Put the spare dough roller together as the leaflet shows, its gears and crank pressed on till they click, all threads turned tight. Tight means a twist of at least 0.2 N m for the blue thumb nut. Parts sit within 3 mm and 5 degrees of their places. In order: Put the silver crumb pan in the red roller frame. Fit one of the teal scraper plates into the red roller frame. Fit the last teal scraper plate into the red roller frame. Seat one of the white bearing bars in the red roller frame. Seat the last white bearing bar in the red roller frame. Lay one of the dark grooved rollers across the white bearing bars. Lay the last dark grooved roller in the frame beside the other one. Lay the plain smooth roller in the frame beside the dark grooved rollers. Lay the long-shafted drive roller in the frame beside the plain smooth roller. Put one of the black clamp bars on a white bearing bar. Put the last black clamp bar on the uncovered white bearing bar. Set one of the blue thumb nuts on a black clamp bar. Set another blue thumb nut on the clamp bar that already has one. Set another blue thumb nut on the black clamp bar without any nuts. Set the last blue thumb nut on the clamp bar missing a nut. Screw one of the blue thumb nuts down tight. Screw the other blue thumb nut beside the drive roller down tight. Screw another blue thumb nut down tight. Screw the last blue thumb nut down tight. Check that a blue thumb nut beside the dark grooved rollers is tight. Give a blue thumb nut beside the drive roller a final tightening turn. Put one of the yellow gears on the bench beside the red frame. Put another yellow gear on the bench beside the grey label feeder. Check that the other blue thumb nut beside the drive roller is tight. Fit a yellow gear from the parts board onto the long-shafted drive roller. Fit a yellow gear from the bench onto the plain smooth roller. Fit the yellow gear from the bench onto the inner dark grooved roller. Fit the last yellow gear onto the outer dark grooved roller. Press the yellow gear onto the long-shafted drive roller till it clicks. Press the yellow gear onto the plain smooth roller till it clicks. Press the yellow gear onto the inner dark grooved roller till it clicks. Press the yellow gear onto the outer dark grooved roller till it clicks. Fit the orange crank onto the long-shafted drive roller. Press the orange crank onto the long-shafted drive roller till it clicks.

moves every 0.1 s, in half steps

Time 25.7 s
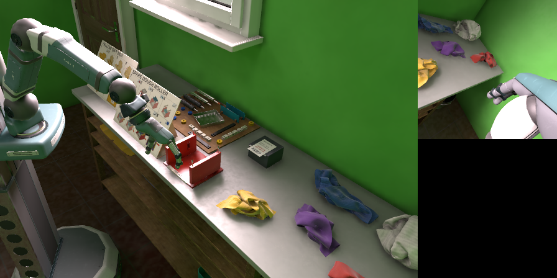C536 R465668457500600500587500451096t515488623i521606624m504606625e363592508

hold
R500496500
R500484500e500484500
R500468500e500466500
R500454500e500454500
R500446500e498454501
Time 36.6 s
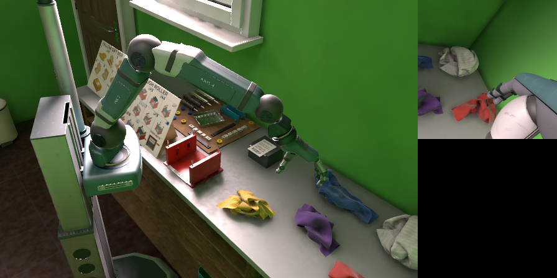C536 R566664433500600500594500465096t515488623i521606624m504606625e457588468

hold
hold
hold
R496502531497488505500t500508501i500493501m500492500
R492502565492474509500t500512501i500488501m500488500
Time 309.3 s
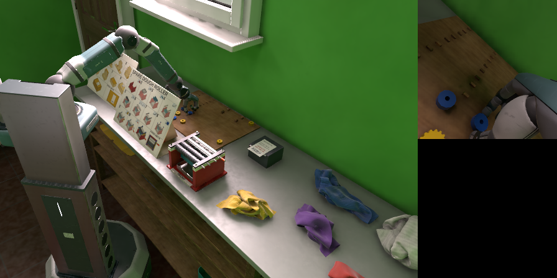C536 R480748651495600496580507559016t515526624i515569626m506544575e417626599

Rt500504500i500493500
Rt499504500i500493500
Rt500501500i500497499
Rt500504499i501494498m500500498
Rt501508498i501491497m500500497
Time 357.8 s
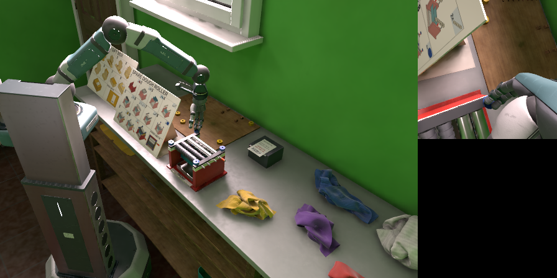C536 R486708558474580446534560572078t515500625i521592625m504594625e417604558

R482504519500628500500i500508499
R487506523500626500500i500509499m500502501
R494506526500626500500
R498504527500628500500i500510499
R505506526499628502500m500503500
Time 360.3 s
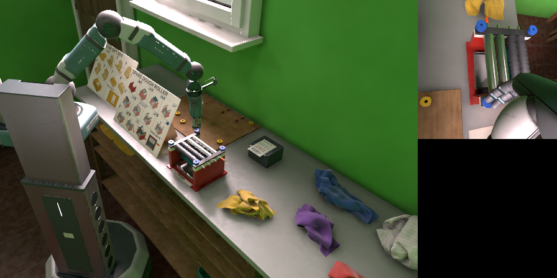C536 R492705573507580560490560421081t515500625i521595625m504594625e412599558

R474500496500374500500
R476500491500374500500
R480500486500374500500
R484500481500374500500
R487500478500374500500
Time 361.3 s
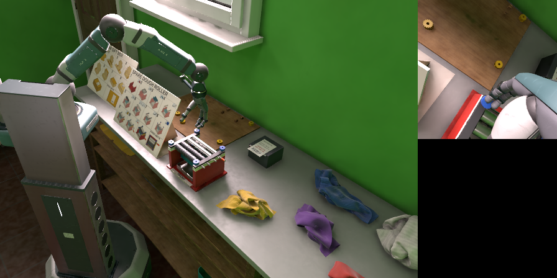C536 R483705562449580469568560541080t515500625i521594625m504594625e415602558

R517500483500374500500
R521500489500374500500
R524500492500374500500
R524500499500374500500
R525500503500374500500
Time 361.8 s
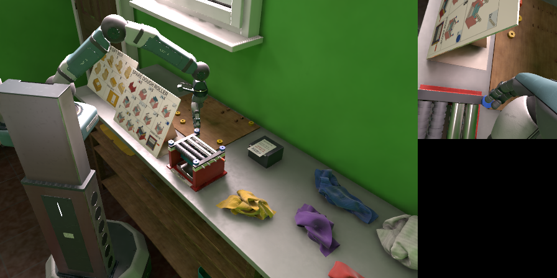C536 R491705557512580441484560578080t515500625i521594625m504594625e416603559

R524500509500374500500
R522502515500374500500
R516504519500374500500
R512506520500382500500
R508502514500424500500
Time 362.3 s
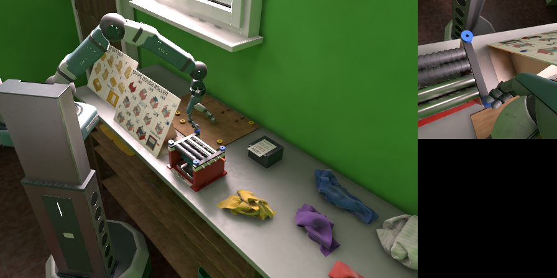C536 R498706563558580484423560521080t515500625i521594625m504594625e415602560

R504502506500470500500
R499500502500494500500
hold
hold
R500510500
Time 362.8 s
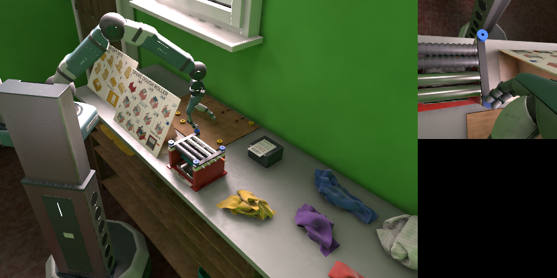C536 R498706564560580493421560510080t515500625i521594625m504594625e415602560

R501520498500510500500
R495516490500550500500
R492508482500596500500
R486506480500620500500i500503500
R483506483500626500500i500504500
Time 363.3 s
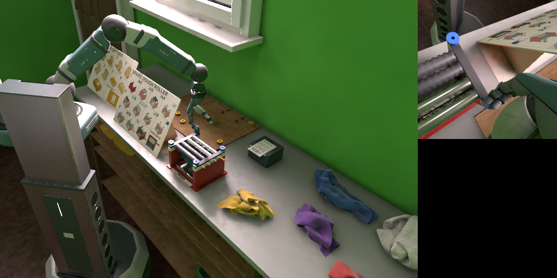C536 R496708560547580462437560550078t515500625i521591626m504593625e417604560

R480506486500628500500i500505500m500502500
R476504491500628500500i500506499
R474504496500628500500i500507499
R473504503500628500500i500508499
R476506508500628500500i500508499m500503500
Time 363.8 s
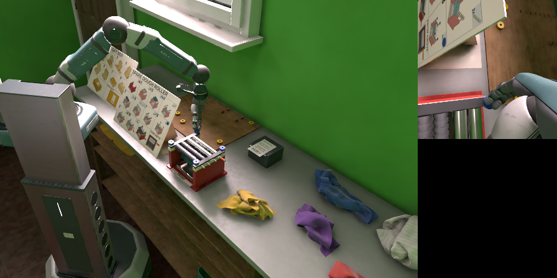C536 R488708557486580441518560578078t515500625i521591626m504594625e417604559

R478506513500626500500i500509499
R482506519500626500500
R487506523500628500500i500510499
R492506525500628500500i500511498
R498506527499628502500
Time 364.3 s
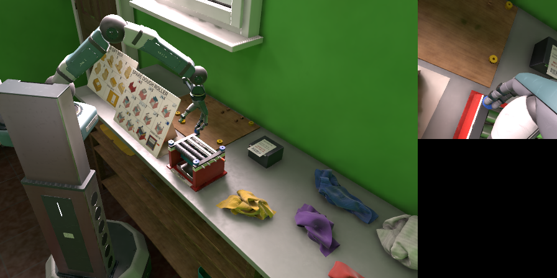C536 R482708563444580480576560527078t515500625i521591626m504594625e416602557

R505506526499628502500i501512497m500502501
R510506525499628502500i501512497
R515506521500628500500i501513497
R519506518500626500500
R523506513499626502500
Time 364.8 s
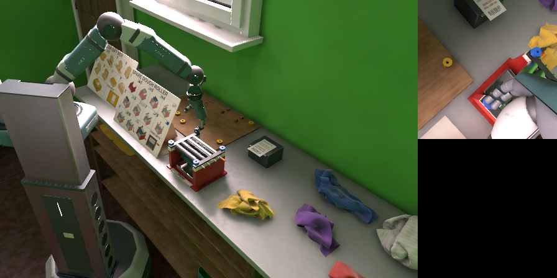C536 R485708571458580542557560444079t515500625i520593625m504594626e414600558

R525506508501628503500i502511498m500502500
R527506502501628503500
R527508498499628502500
R525508490499628502500m500502499
R521508485500628500500m500501499
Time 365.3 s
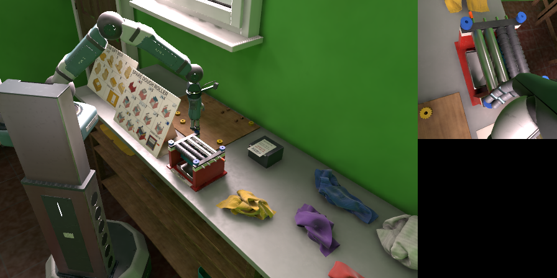C536 R494708573520580557474560424081t515500625i521595625m504595626e414600559

R516508481500626500500
R512506479500618500500m500499500
R508496486500578500500i501510498
R502486494500526500500
R495486507500458500500
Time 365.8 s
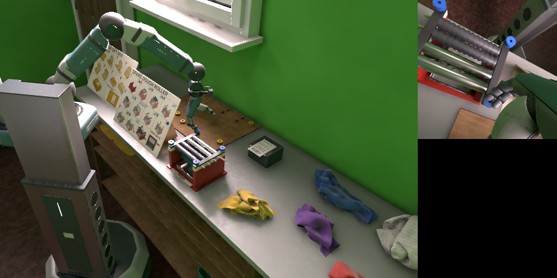C536 R498707568556580521425560472084t515500625i522602624m504595625e414601560

R490490515500406500500i499497501m500499500
R486496518500378500500i499492502
R483498517500374500500i499491502
R478500513500374500500
R476500508500374500500
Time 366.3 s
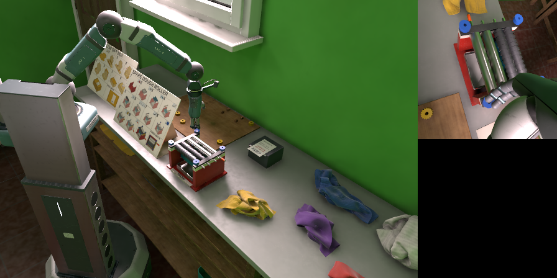C536 R493705573514580559481560422081t515500625i521595625m504594625e412599559

R474500501500374500500
R474500496500374500500
R476500491500374500500
R480500486500374500500
R484500481500374500500
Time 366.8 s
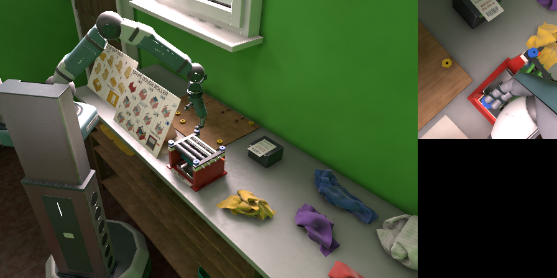C536 R484705571453580538562560449080t515500625i521595626m504594625e413600557

R487500478500374500500
R492500476500374500500
R497500475500374500500
R505500476500374500500
R509500476500374500500
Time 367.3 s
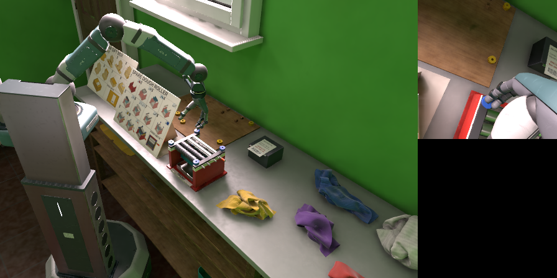C536 R483705562446580475572560534080t515500625i521595626m504594625e415602557

R514500480500374500500
R517500483500374500500
R521500489500374500500
R524500492500374500500
R524498499500374500500
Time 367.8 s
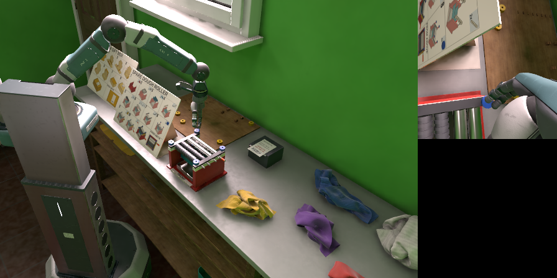C536 R489706557492580440510560579080t515500625i521595626m504594625e416603559

R525500503500374500500
R524502509500374500500
R523504513500374500500
R516504519500374500500
R511504521500382500500
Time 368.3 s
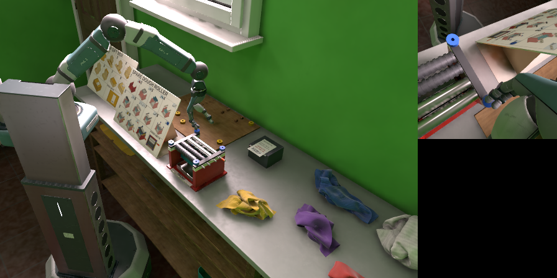C536 R497706560550580467433560544080t515500625i521595626m504594625e415602560

R507502516500424500500
R504500506500470500500
hold
R500500500500500500500
R498502499
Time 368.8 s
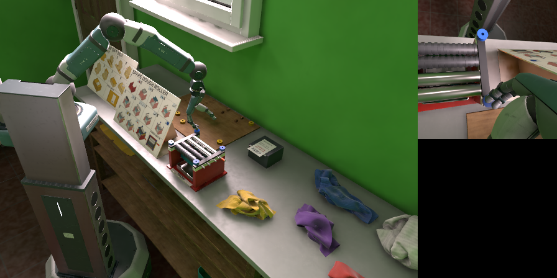C536 R499706564560580492421560510080t515500625i521595626m504594625e415602560

R498512499
R497518497500508500500
R495516490500548500500
R492508482500594500500
R486506480500620500500
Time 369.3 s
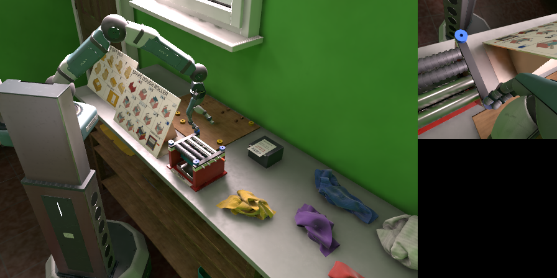C536 R497708560551580468432560542078t515500625i521590626m504594625e416603560

R484506481500626500500i500506499
R478506485500628500500m500501501
R476506491500628500500i501507499
R474506496500628500500i501508499m500502501
R474506501500628500500i501509499
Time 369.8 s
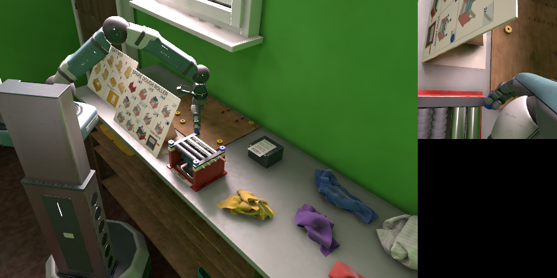C536 R489708557493580440508560579078t515500625i521591626m504593625e417604559

R476506508500628500500
R478506513500628500500i501510498m500503500
R482506519500628500500
R487506523500626500500i501510498
R492506525500626500500i501511498
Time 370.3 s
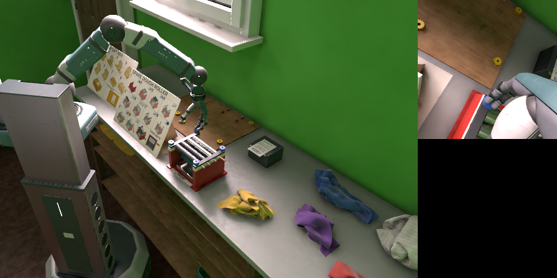C536 R482708563444580480576560527078t515500625i521592625m504594625e416603557

R499506525499628502500
R505506526499628502500i501511498m499503500
R510506525499628502500i501512498
R515506521500628500500
R519506518500628500500i501512498
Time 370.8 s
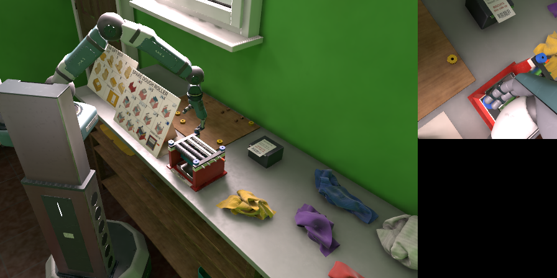C536 R485708571458580542558560444079t515500625i521593625m504594625e414601557

R523506513499628502500i501512498
R525506508501628503500i501512498
R527508502501628503500
R526508495499628502500
R523508490499626502500i501512497m500501500
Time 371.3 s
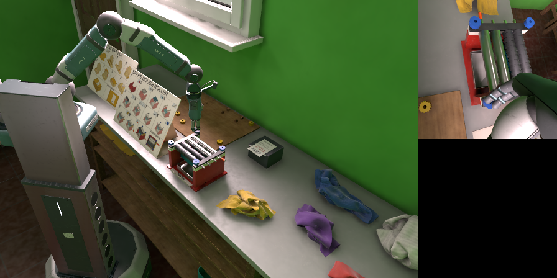C536 R493708573520580557475560424080t515500625i521593626m504595625e413600559

R521508485499626502500
R518508481500628500500m501501500
R512506479500620500500i501512497
R506496485500578500500
R502486494500524500500m500500501
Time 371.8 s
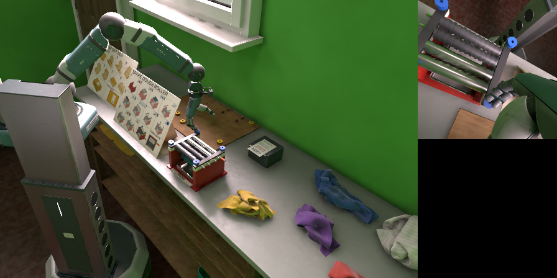C536 R498708568556580522426560471082t515500625i522597625m504596625e414601560

R495486507500458500500m500499500
R490490515500406500500i499498501m500498500
R485496518500380500500i499491503
R483500517500374500500i499490503
R478500513500374500500i500493501
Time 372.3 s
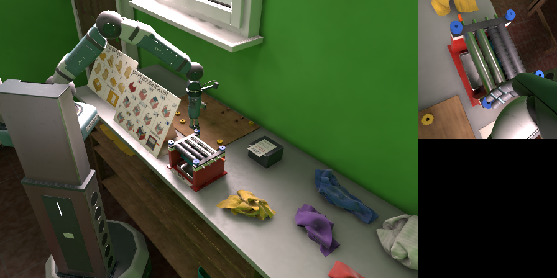C536 R494706573520580557473560425081t515500625i521596626m504594625e413600559

R476500508500374500500
R474500501500374500500
R475500497500374500500
R478500491500374500500
R480500486500374500500
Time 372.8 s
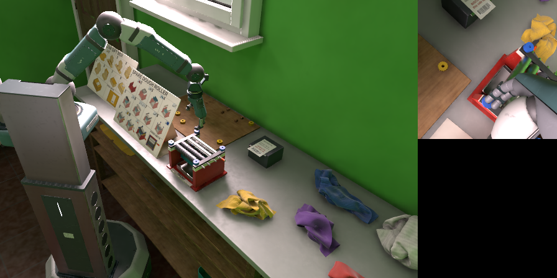C536 R485706572458580543556560443080t515500625i521594625m504594625e413600558

R482500480500374500500
R487500478500374500500
R492500476500374500500
R497500475500374500500
R503498475500374500500
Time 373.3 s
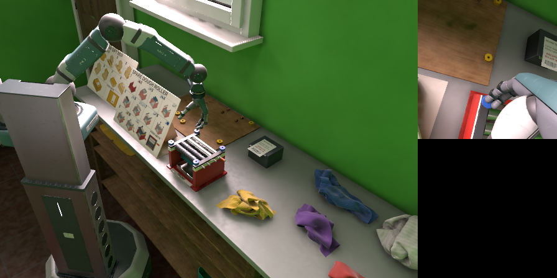C536 R482706564441580487578560517080t515500625i521594625m504594625e415601557

R509500476500374500500
R515500478500374500500
R519500484500374500500
R521500489500374500500
R524500492500374500500
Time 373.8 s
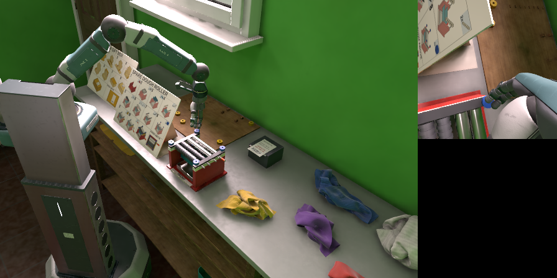C536 R489706557493580440510560579080t515500625i521594625m504594625e416603558

R524500499500374500500
R525500503500374500500
R524500511500374500500
R520502514500374500500
R516504519500374500500
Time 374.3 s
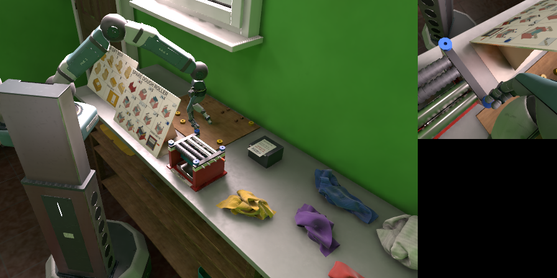C536 R497706560551580467433560544080t515500625i521594625m504594625e416602560

R514506520500382500500
R508504514500424500500
R502502505500468500500
hold
hold
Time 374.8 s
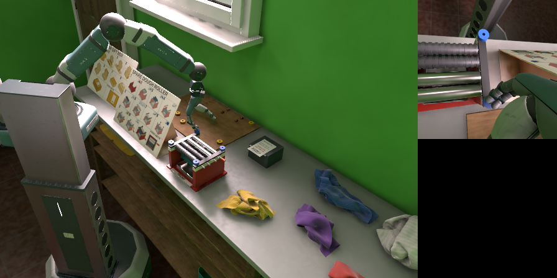C536 R498707564560580493421560509080t515500625i521594625m504594625e415602560

R500510500500502500500
R500518500500510500500
R497514492500552500500
R491506484500596500500
R488506480500622500500
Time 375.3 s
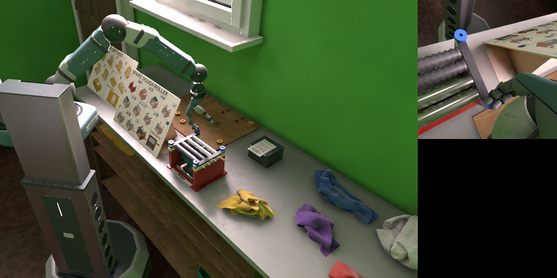C536 R497709561554580474428560535078t515500625i522591626m504593625e416603560

R483506483500628500500i499504500
R479506488500628500500i499505500m499502500
R476508491500628500500i499506500
R475508497501628498500i500507499
R476508501501628498500i500509499
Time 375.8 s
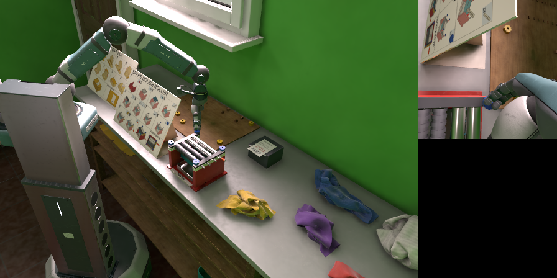C536 R489709557493580440509560579077t515500625i521589626m504593625e418605559

R477510508500626500500i500510498m500503500
R480510514500626500500i500511498
R483510517500628500500i500512498
R486510520500628500500i500513498m500504501
R492512525501628503500i500514497
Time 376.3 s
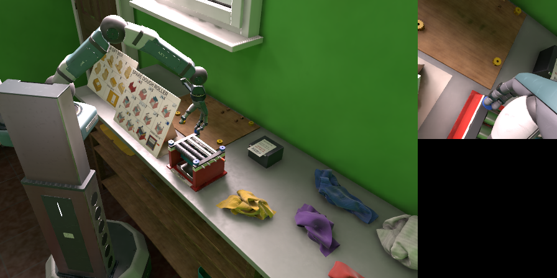C536 R482709563444581480576559527077t515500625i521589626m504593625e416603558

R497512525501628503500i501515497m500504501
R503514525501628503500i501516497m501505501
R508514524501628503500i501516497m501506501
R513514522500628504500i501517497
R518514520500628504500i501517497m501507501
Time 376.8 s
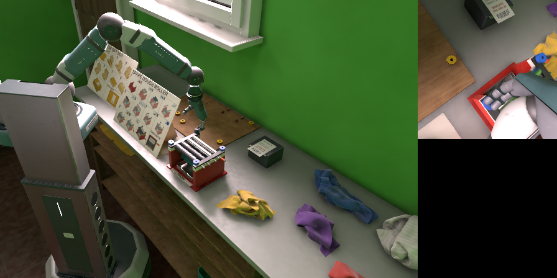C536 R484709571454581537564559450077t515500625i521591625m504592625e414601557

R522514515500628504500i501518497
R526514510501628503500i501518496m501507500
R526516504501628503500i501518496m501507500
R526516499501626503500i501519496m501507500
R526516493501626503500i502519495
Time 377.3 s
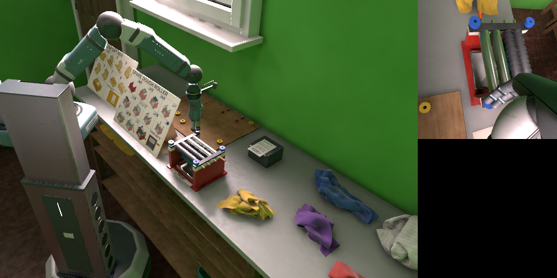C536 R493708573520580557475560424080t515500625i521592626m504596625e413600559

R524518488501628503500
R520518482499628502500i502519495
R514518480500620500500i501519495
R510518487501578498500m500504501
R504518495501532498500
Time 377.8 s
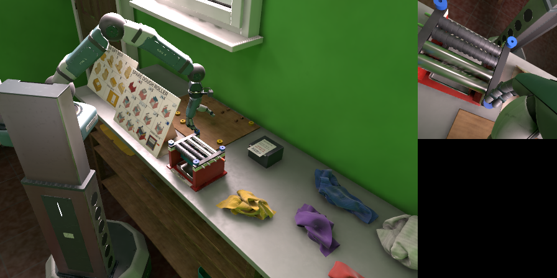C536 R498708568556580520425560473082t515500625i522595625m504597625e415602560

Rm500502501
Rm500501501
R502516501i500517495
R504496500501494498500m500500501
R504476500501482498500
R506474500501454496500i500512497m500498501
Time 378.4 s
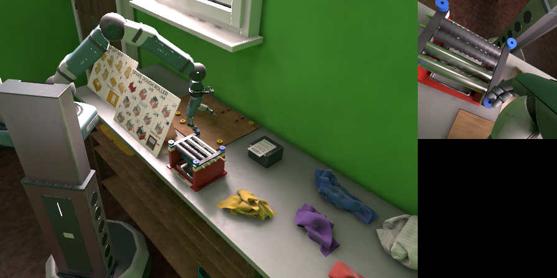C536 R499707568554581523425559469089t515500625i522609622m504597626e414601560

R506484500501428496500i499492503m500497500
R506496500501412498500i499485504
R507502498500406500500i500485504
R502502494500404500500
R498500493500406500500
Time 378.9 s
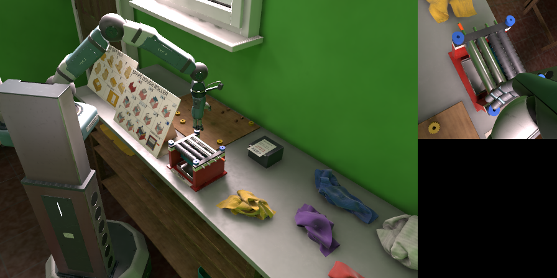C536 R499705569525580555467560427081t515500625i521596625m504595626e415602557

R498500489500406500500
R499502487500406500500
R498502482501406498500
R497500480501406498500
R497500475500404500500
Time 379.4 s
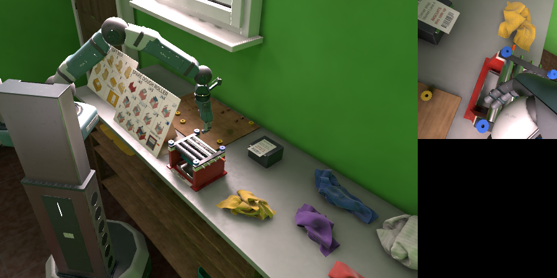C536 R497705565481580557526560424081t515499625i521595626m504595626e418604554

R500502472500404500500
R503502469500406500500
R502502467500406500500
R505500465500406500500
R507502464500404500500
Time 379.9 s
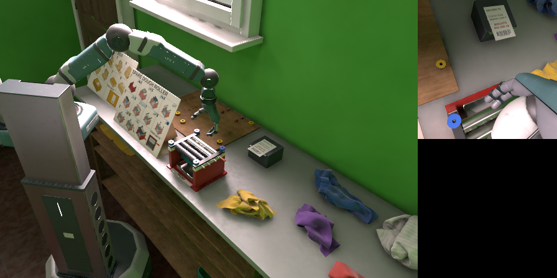C536 R496705555443580519576560475081t515499625i521595626m504595626e422609551

R513502462500404500500
R514502463500406500500
R517500462500406500500
R519500462500406500500
R523500462500404500500
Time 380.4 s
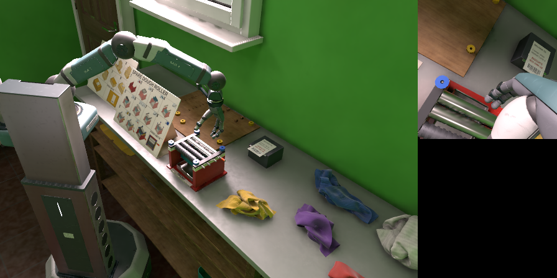C536 R500705543448580470569560540081t515499625i521595626m504595626e426615549

R526502465500404500500
R528502468500404500500
R529502470500406500500
R532500472500406500500
R534500474500406500500
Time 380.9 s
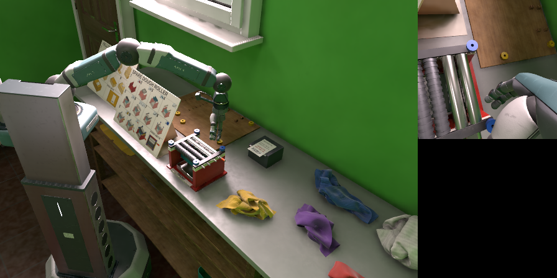C536 R509705534488580441515560578081t515499625i521595626m504595626e429621548

R534500479500404500500
R533502481500404500500
R532502484500406500500
R531502486500406500500
R530500490500406500500
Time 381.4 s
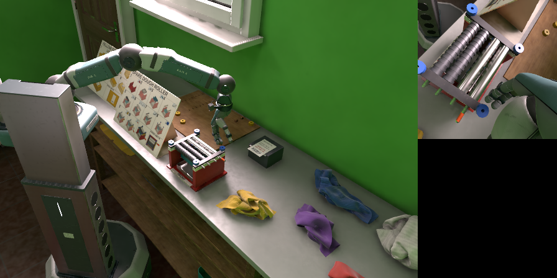C536 R519706530536580452452560564081t515499625i521595626m504595626e431625546

R526500493500412500500
R519500495500428500500
R514500497501446498500
R507500498501470498500
R502498501500488500500
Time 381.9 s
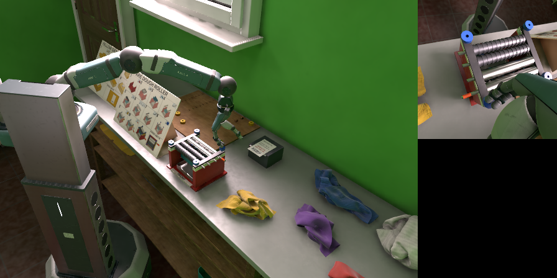C536 R525706529556580479425560528081t515499625i521595626m504595626e432627545

R500500500500498500500
hold
R500500500
R499500502
R501508503
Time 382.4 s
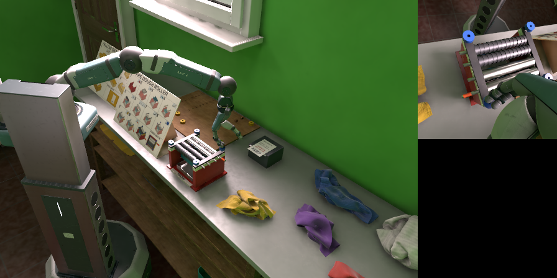C536 R525706530557580480425560527081t515499625i521595626m504595626e432627545

R501516503500508500500
R494514493500548500500
R489508485500594500500
R483506483500622500500i499503499
R480506486500628500500m500501500
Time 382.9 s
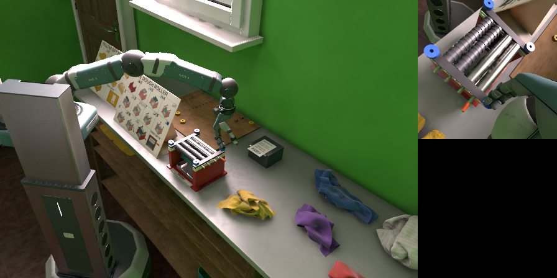C536 R521708526532580449457560567078t515499625i521591626m504594625e433630545

R475506492500628500500i499505499
R474506496500628500500m500501500
R474506501500628500500i500505499
R476506508500626500500i500506499
R478506513500626500500m501502500
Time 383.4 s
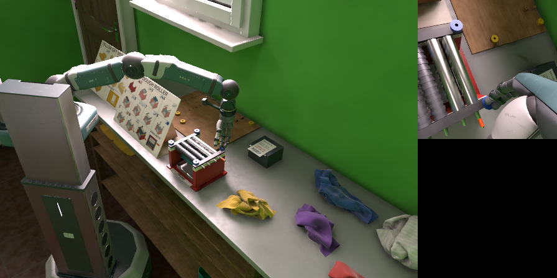C536 R514708526475580445534560572079t515499625i520591625m503594625e434631543

R480506518500628500500i501507499
R485506522500628500500i501508499
R491506524502628501500
R496504526501626503500i501508499m502502500
R503506527501626503500i501508499
